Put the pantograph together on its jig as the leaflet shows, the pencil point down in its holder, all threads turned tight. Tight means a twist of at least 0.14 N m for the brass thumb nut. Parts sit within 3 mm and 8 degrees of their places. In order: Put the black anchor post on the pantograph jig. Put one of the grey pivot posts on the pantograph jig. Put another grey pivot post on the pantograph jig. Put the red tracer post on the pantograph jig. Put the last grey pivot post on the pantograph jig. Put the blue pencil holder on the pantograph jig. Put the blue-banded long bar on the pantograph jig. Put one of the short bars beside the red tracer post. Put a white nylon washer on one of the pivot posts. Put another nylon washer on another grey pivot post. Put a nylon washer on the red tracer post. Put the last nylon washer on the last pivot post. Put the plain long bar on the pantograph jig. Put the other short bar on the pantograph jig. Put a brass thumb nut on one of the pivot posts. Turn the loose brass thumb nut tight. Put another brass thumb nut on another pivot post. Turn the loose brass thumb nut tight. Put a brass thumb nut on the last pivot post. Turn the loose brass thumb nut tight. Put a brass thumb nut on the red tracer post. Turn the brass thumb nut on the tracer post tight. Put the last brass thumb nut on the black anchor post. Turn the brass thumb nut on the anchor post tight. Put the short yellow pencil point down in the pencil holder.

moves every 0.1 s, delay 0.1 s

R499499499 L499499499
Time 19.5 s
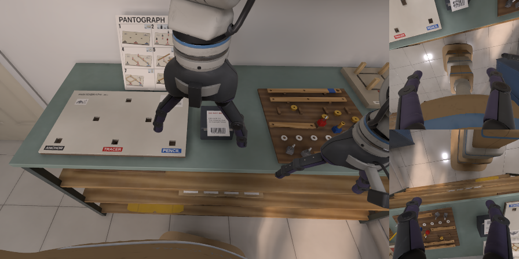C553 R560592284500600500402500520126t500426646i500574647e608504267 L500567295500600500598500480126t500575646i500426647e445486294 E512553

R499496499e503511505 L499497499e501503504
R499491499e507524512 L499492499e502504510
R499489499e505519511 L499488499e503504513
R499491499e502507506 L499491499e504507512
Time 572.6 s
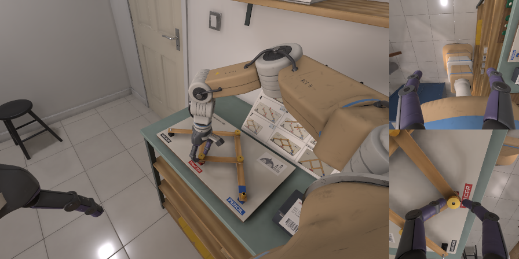C542 R504644367500600500451500413032t500475646i500524646e545545344 L446573268500600499576500565126t500575646i500426647e410497228 E460542

R501498499500441499500
R501498498500440499500
R500498499500441500500
R500498498500441500500e497499499
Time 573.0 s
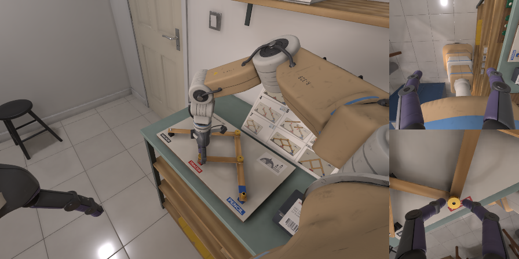C542 R505644367500600500534500406032t500475646i500524646e543542344 L446573268500600499576500565126t500575646i500426647e410497228 E460542

R500498499500440500500e499504499
R501498498500441500500
R500498499501441500500e497499500
R499498498501453500500t500504500i500496500
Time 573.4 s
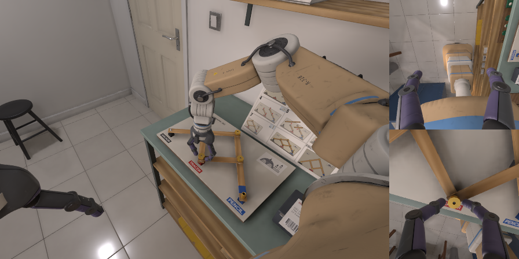C542 R504644367500600500594500465032t500475646i500524646e543542344 L446573268500600499576500565126t500575646i500426647e410497228 E460542

R501499498500477500500
R500498498500493500500i500496500
R500498499t500504500i500496500
Ri500496500
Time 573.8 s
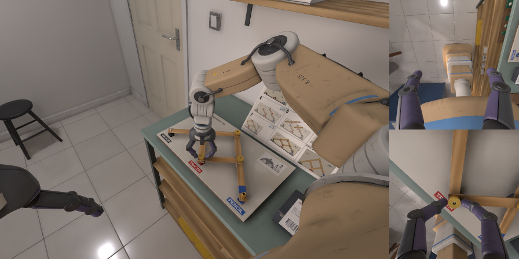C542 R504644367500600500600500497024t500479645i500520646e543541344 L446573268500600499576500565126t500575646i500426647e410497228 E460542

Rt500501500i500497499
Rt500503499i500493498
Rt500504498i500491497
R500498498500512500500t500506498i500491497
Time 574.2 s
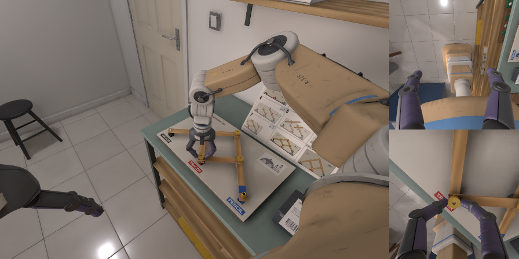C542 R504644367500600500600500496020t500481646i500518646e543542344 L446573268500600499576500565126t500575646i500426647e410497228 E460542

R500498498500534500500
R500498498500550500500
R500498498500555500500
R500498498500556500500
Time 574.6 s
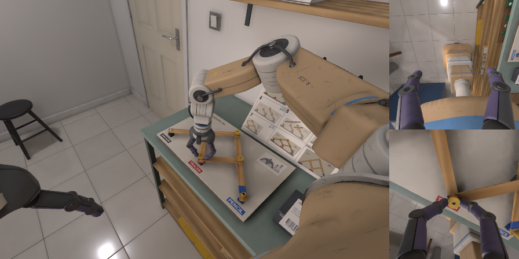C542 R504645367500600500585500447019t500481645i500518646e544545344 L446573268500600499576500565126t500575646i500426647e410497228 E460542

R500498498501556500500
R500498498501557500500
R500498498500557500500
R500499498500557500500
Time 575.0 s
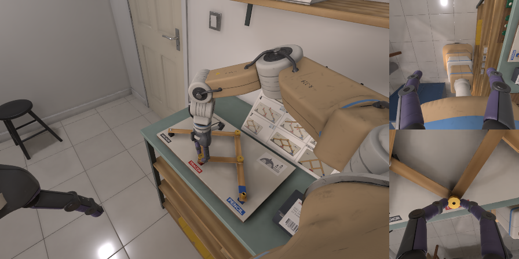C542 R504644367500600501521500402019t500481645i500518646e546549344 L446573268500600499576500565126t500575646i500426647e410497228 E460542

R500499498500557500500
R500498498500555501500
R500498498500555501500
R500498498500557500500
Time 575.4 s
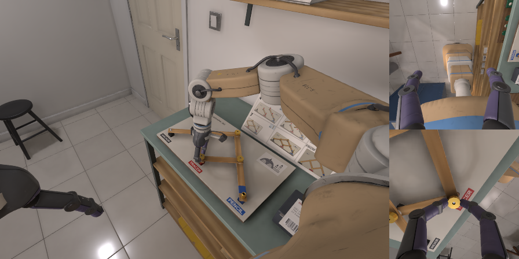C542 R504645367500600500443500418019t500481645i500518646e547553344 L446573268500600499576500565126t500575646i500426647e410497228 E460542

R500498498500557500500e495505500
R500498498500556500500
R500498499500556500500e497502499
R500499499500545500500
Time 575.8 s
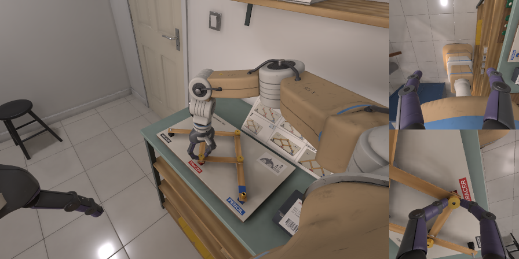C542 R504645367500600500401500485019t500481645i500518646e547554343 L446573268500600499576500565126t500575646i500426647e410497228 E460542

R500498498500522500500
R500498498
hold
hold
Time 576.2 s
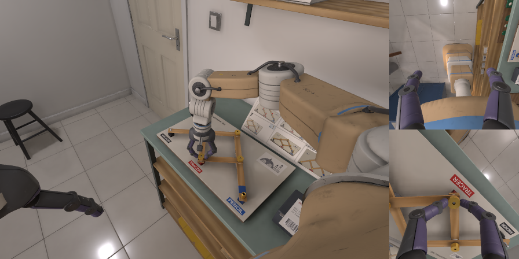C542 R504645367500600500401500515019t500481645i500518646e547555343 L446573268500600499576500565126t500575646i500426647e410497228 E460542

hold
R500498498501507501500t500512496i500483494
R500498498501514501500t500520492i500472487
R500498498500517500500t500523489i500467483e497497500
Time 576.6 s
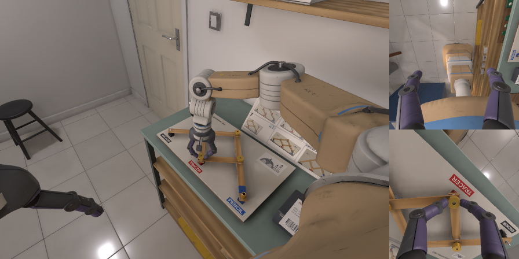C542 R504645367500600501403500524018t500482645i500517646e548555343 L446573268500600499576500565126t500575646i500426647e410497228 E460542

R500498498500517500500t500523489i500467482
R500498499500517500500
R501498499500517500500
R500498498500518500500
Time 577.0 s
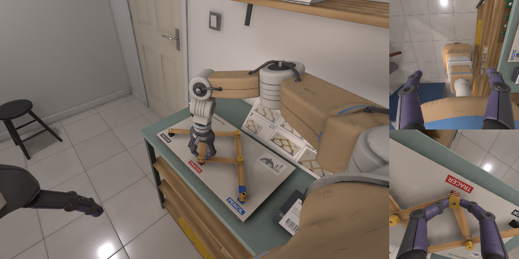C542 R504645367500600500412500548017t500483645i500517646e547555343 L446573268500600499576500565126t500575646i500426647e410497228 E460542

R500498498500518500500e499499499
R500498498500518500500
R500498498500517500500e497497500
R500498498500517500500
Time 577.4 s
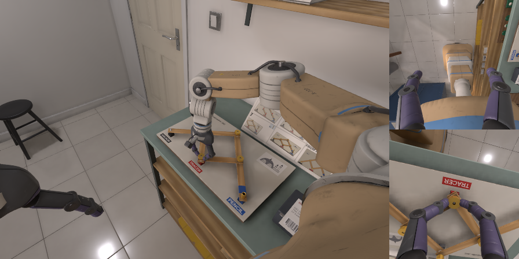C542 R504645367500600500427500568017t500483645i500517646e547554343 L446573268500600499576500565126t500575646i500426647e410497228 E460542

R500498498501518500500
R500498498501518500500
R500498498500516500500
R500498499500511500500
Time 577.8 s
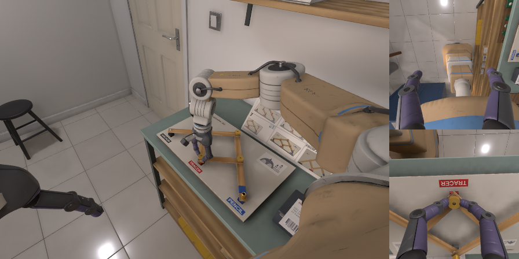C542 R504645367500600500445500584017t500483645i500517646e547555343 L446573268500600499576500565126t500575646i500426647e410497228 E460542

hold
hold
R500498498
hold
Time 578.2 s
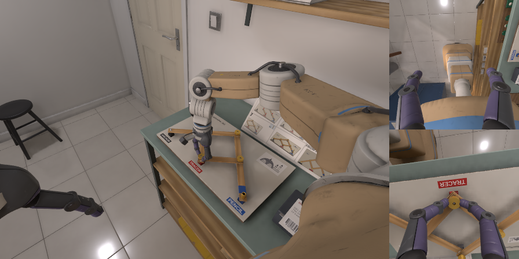C542 R504645367500600500448500585017t500483645i500517646e547555343 L446573268500600499576500565126t500575646i500426647e410497228 E460542

hold
R500498498500506500500
R500498498500511500500e497498500
R500498498500509500500
hold
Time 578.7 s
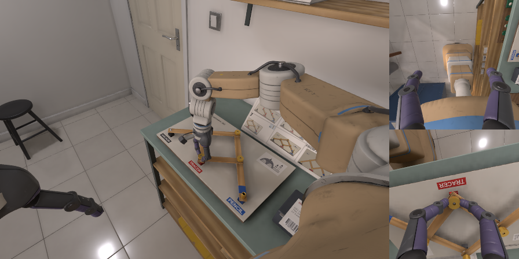C542 R504645367500600500456500590018t500483645i500517646e547555343 L446573268500600499576500565126t500575646i500426647e410497228 E460542

hold
Rt500518492i500474488
Rt500506498i500490497
Rt500499500i500501500
Rt500497500i500503500
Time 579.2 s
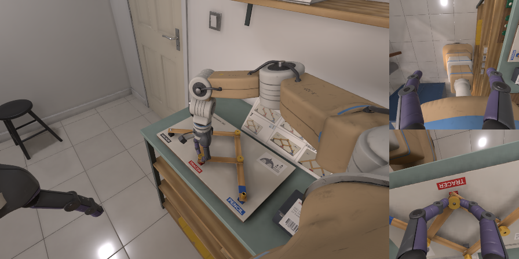C542 R504645367500600500456500590019t500482645i500518646e547555343 L446573268500600499576500565126t500575646i500426647e410497228 E460542

Rt500495500i500504500
Rt500492500i500507500
Rt500494500
hold
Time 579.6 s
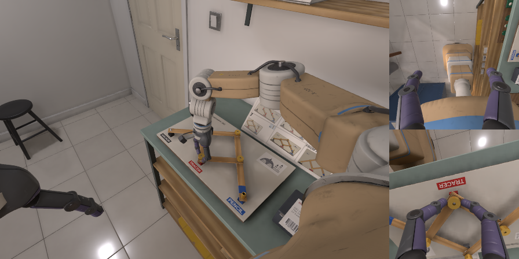C542 R504645367500600500457500590032t500474646i500524646e547555343 L446573268500600499576500565126t500575646i500426647e410497228 E460542

R500497498
R500489498e499492501
R501478499t500500501e502482502
R502464498e504471503
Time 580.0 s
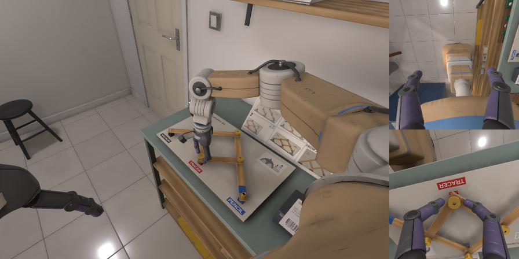C542 R504642367500600500457500590037t500473645i500526646e548551344 L446573268500600499576500565126t500575646i500426647e410497228 E460542

R507456495500500500500e509463503
R524462487e527464501
R542476478500499500500e544473496 Le501501501
R553489472499498500500e551483491
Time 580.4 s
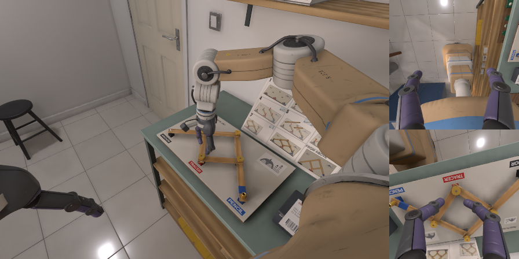C542 R511628364500600501457499590037t500473646i500527646e561538344 L446574268500600499576500565126t500575646i500426647e411498228 E460542

R555496470499498499500e553493488
R553499471499498499500
R548499474499498499500
R537499480
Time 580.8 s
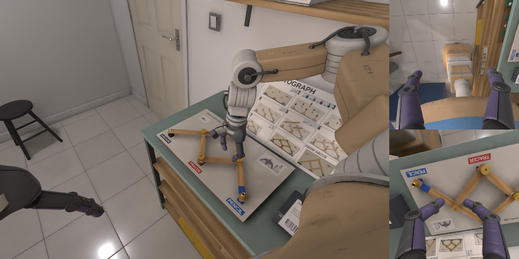C542 R533627353500600501454499589037t500473646i500527646e583538338 L446574268500600499576500565126t500575646i500426647e409498229 E460542

R525499486500499500500
R513499492
hold
hold
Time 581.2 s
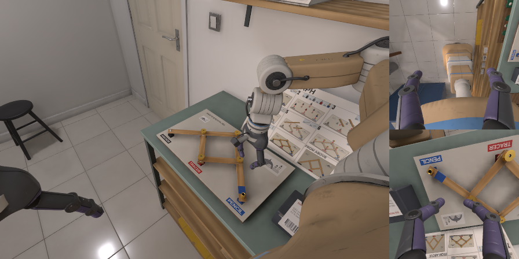C542 R542627349499600501453499588037t500473646i500527646e590539334 L446574268500600499576500565126t500575646i500426647e409498229 E460542

hold
hold
hold
B499500500
R500498498 B495500500
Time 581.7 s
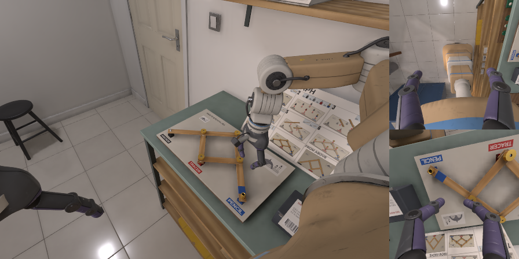C542 R543627349500600501453499588037t500473646i500527646e590539334 L446574268500600499576500565126t500575646i500426647e410498229 E460542

B488500500
R501498497500500500500 B481500500
B475500500
B469500500
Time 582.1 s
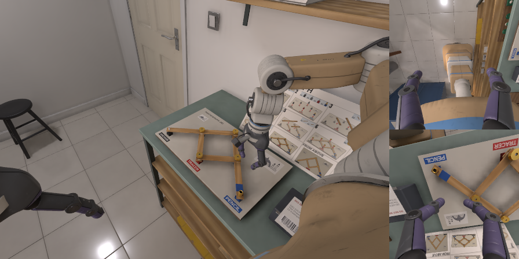C542 R543627348500600500453500588037t500473646i500527646e592539332 L446574268500600499576500565126t500575646i500426647e411498227 E460542

B462500500
B457500500
B451500501
B446500501
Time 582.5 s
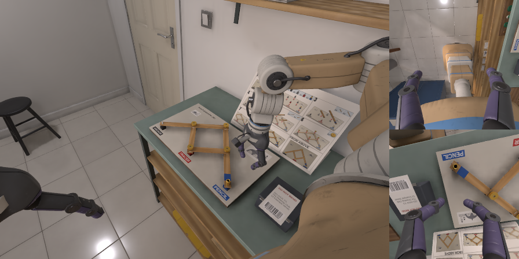C542 R543627348500600500453500588037t500473646i500527646e592539331 L446574268500600499576500565126t500575646i500426647e412498226 E460542

B443500500
B438500500
B433500500
B431500500
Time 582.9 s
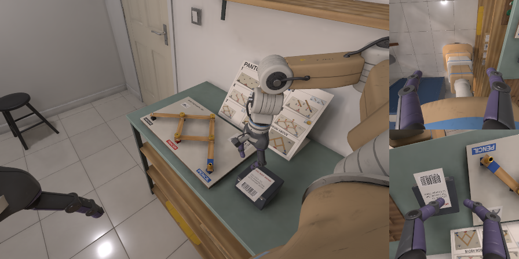C542 R543627348500600500453500588037t500473646i500527646e593539330 L446574268500600499576500565126t500575646i500426647e412498226 E460542

B429500500
B427500500
B425500500
B424500500
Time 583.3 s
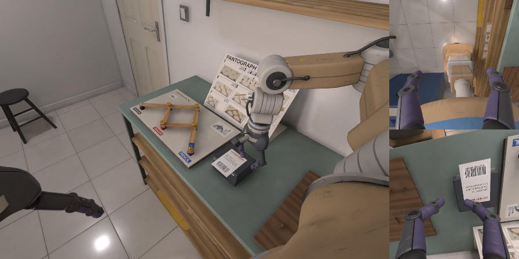C542 R543627348500600500453500588037t500473646i500527646e593539330 L446574268500600499576500565126t500575646i500426647e412498225 E460542

B425500500
B424500500
B424500501
B425500501
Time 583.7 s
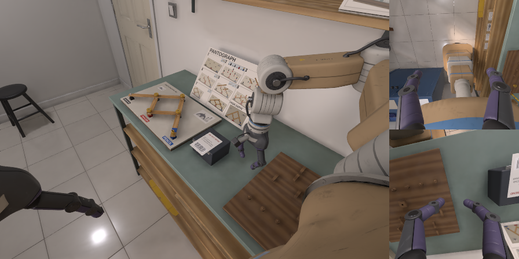C542 R543627348500600500453500588037t500473646i500527646e592539331 L446574268500600499576500565126t500575646i500426647e412498225 E460542

B428500500
R500498499 B432500500
B433500500
B438500500
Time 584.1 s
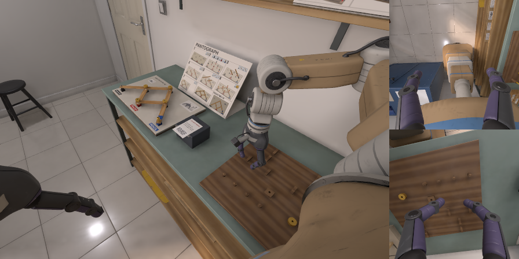C542 R542627349500600500453500588037t500473646i500527646e591539331 L446574269500600499576500565126t500575646i500426647e412498226 E460542

B442500500
B447500500
B451500500
B456500500
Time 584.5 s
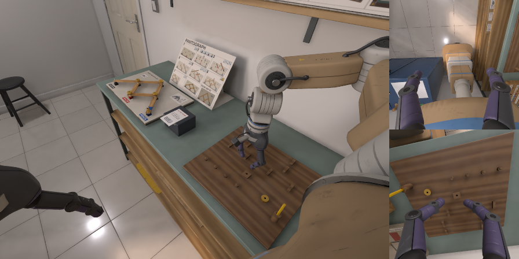C542 R542627349500600500453500588037t500473646i500527646e591539332 L445574269500600499576500565126t500575646i500426647e411498227 E460542

B464500500
B469500500
B475500501
B481500501
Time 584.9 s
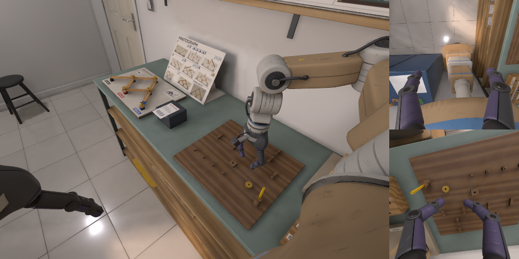C542 R542627349500600500453500588037t500473646i500527646e589539334 L445574269500600499576500565126t500575646i500426647e410498228 E460542

B488500500
hold
hold
hold
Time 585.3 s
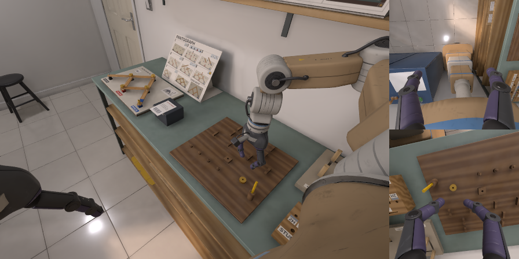C542 R542627349500600501453499588037t500473646i500527646e589539335 L445574269500600499576500565126t500575646i500426647e409498229 E460542

R501509498e500508500 Le503503499
R502521497
R502534497
R500542498
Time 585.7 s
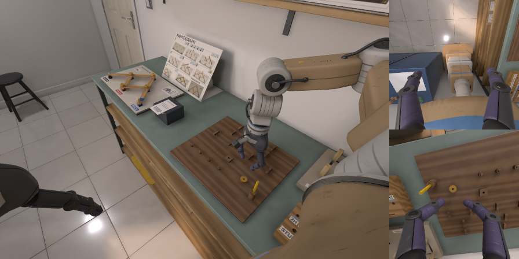C542 R543632349500600500453500588037t500473646i500527646e588541335 L446572268500600499576500565126t500575646i500426647e410497228 E460542

R501539498501501500500
R501527498
R501513498
hold
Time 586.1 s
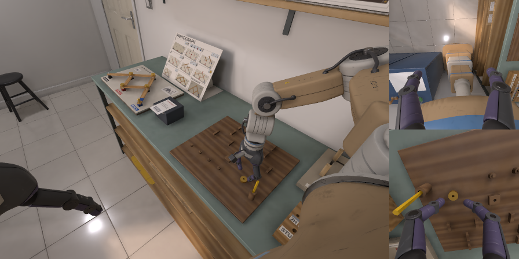C542 R543647348501600500454500589037t500473646i500527646e585545336 L446573268500600499576500565126t500575646i500426647e410497228 E460542

hold
hold
R500506498
R500513498499500500500
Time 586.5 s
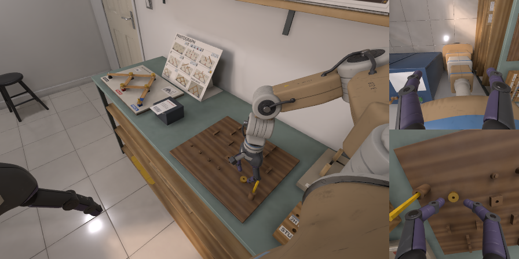C542 R543647348500600501454499589037t500473646i500527646e585546336 L446573268500600499576500565126t500575646i500426647e410497228 E460542

R500515498
R500511498
R500506498
hold
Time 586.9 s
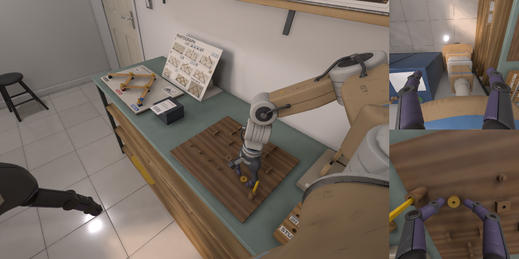C542 R543654348500600500454501589037t500473646i500527646e583548337 L446573268500600499576500565126t500575646i500426647e410497228 E460542

hold
R500498499t500506500i500495500
hold
Rt500506500i500495500
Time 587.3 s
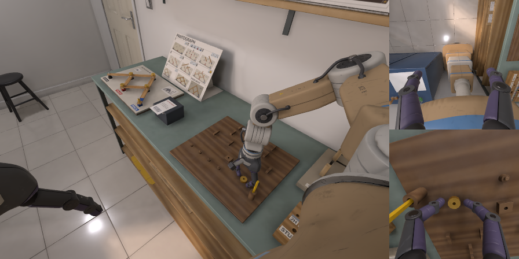C542 R543654348500600500454500589032t500476646i500524646e583548337 L446573268500600499576500565126t500575646i500426647e410497228 E460542

Rt500506500i500495500
Rt500506500i500495500
Rt500506499i500495500
Rt500503499i500498499
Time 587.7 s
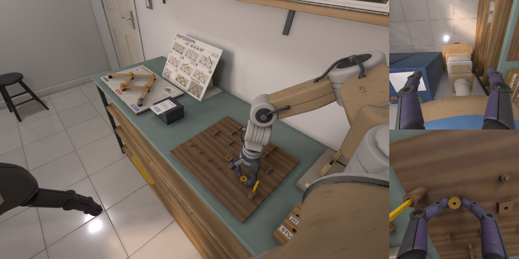C542 R543654348500600500454500589021t500482647i500520647e583548337 L446573268500600499576500565126t500575646i500426647e410497228 E460542

Rt500506497i500491497
Rt500510496i500485494
Rt500511496i500483494
Rt500511496i500483494
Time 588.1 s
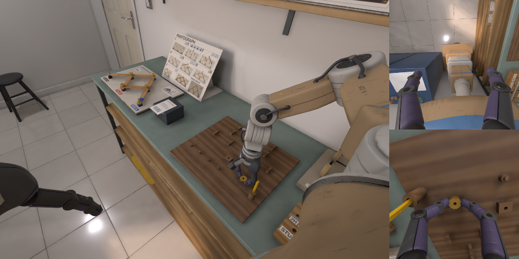C542 R543654348500600500454500589019t500483646i500519646e583548337 L446573268500600499576500565126t500575646i500426647e410497228 E460542

hold
hold
R500488499
R500476499
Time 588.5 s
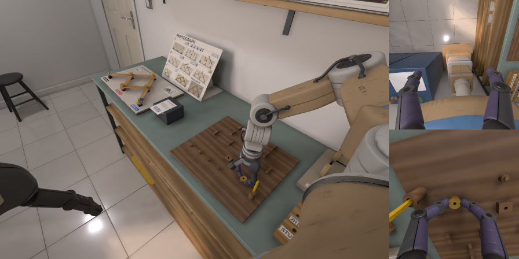C542 R544652348500600500454500589018t500483646i500519646e584547337 L446573268500600499576500565126t500575646i500426647e410497228 E460542

R499460498
R500448498500499500500
R498443500500492500500
R495447501500483499500e503483498
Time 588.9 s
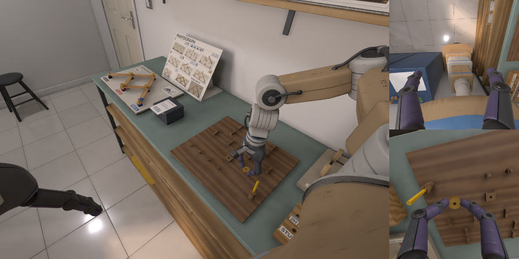C542 R543633348499600501450499587018t500483646i500519646e590542334 L446573268500600499576500565126t500575646i500426647e410497228 E460542

R491467503500470499500e492487504
R487487505499458499500e485492509
R486497505499452499500e483495510
R486498505500451499500
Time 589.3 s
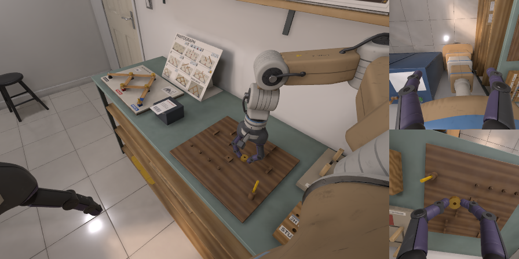C542 R539625350500600500413500548018t500483646i500519646e586538336 L446573268500600499576500565126t500575646i500426647e410497228 E460542

R486498506501450500500
R486498506500451500500
R485498505500451500500
R485498505501451500500e484495507
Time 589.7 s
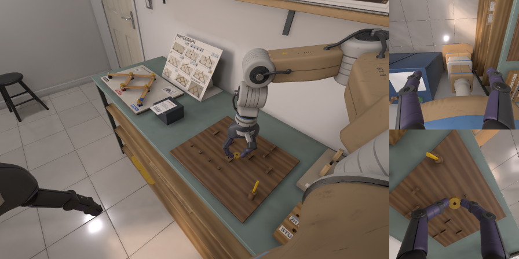C542 R533625353500600500402500479018t500483646i500519646e579537339 L446573268500600499576500565126t500575646i500426647e410497228 E460542

R486498505501451500500e484494506
R487498506500451500500e485495506
R486498506500451500500e485495505
R486498505501451500500
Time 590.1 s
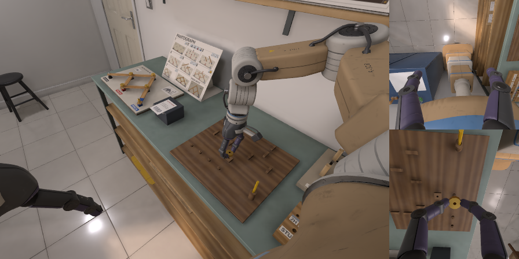C542 R527625356500600499439499420018t500483646i500519646e573534341 L446572268500600499576500565126t500575646i500426647e410497228 E460542

R486498505501450500500
R486497505500451500500
R486499505500451500500
R486499506501451500500
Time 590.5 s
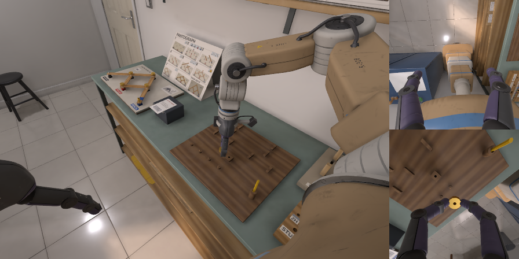C542 R521624359500600500506500400018t500483646i500519646e567532343 L446571268500600499576500565126t500575646i500426647e411496228 E460542

R486498506501450500500e481492503
R486498505501451500500
R485497505501450501500
R486498505500450500500
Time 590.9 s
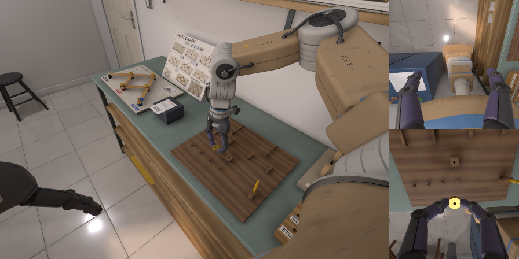C542 R515625362500600500571500429018t500483646i500519646e560530344 L446572268500600499576500565126t500575646i500426647e410497228 E460542

R486498506500451500500
R486498506501451500500e483502502
R486498505501451500500
R486498505500451500500
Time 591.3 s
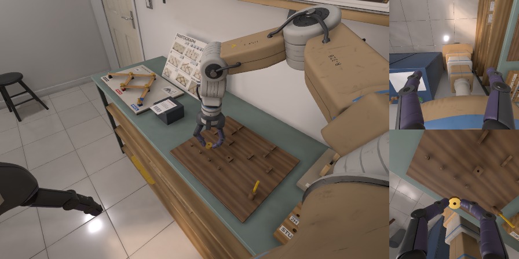C542 R509626365500600500600500492018t500483646i500519646e553530344 L446573268500600499576500565126t500575646i500426647e410497228 E460542

R486498505500452500500e482501500
R487497505501455501500e486504500
R491498503501464501500e489505500
R494498502501476500500
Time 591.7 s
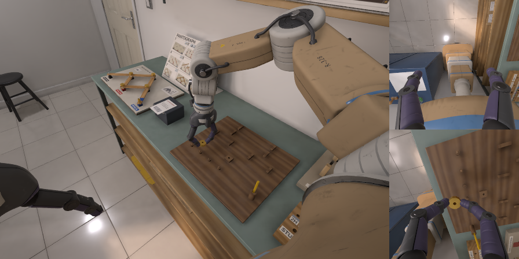C542 R504625367499600500586500552018t500483646i500519646e547530344 L446572268500600499576500565126t500575646i500426647e411497228 E460542

R497499500500487500500
R499498499500495500500
R500498498
hold
